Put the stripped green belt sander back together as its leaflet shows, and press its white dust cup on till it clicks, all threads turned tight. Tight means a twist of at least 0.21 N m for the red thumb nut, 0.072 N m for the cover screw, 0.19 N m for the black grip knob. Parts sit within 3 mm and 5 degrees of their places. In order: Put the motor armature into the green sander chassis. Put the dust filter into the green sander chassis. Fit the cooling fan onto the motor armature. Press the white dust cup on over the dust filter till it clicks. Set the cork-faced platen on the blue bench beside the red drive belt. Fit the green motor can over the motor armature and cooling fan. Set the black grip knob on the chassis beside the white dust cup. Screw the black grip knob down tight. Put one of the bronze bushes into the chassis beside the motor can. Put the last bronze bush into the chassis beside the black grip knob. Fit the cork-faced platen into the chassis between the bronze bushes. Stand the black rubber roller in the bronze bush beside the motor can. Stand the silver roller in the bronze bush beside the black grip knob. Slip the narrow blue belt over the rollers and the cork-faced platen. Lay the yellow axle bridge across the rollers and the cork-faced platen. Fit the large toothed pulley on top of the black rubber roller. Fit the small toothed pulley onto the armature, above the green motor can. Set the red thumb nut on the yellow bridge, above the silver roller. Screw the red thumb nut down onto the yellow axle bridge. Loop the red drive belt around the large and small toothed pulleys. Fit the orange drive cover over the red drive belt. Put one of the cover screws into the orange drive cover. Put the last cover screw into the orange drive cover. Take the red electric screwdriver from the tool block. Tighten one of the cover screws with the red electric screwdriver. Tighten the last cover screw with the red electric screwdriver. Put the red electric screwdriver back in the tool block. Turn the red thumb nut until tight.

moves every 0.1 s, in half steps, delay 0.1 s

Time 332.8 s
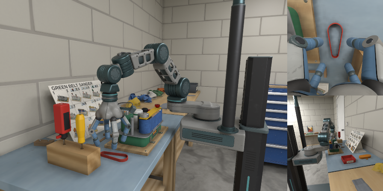C509 R467580427500600500408500460082t500449657i550500658m500550658r450500658e513492477

R500554500
R500544500
R500528500
R500512502
R500504500
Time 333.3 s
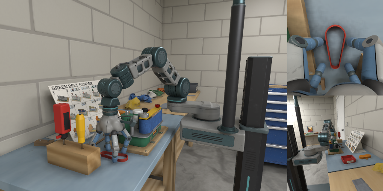C509 R467591427500600500408500460082t500449657i550500658m500550658r450500658e512496475

hold
Rt500505500i495500500m500495500r505500500
hold
Rt500505500i495500500m500495500
Rt500505500i495500500m500495500r505500500
Rt500505500i495500500m500495500r505500500
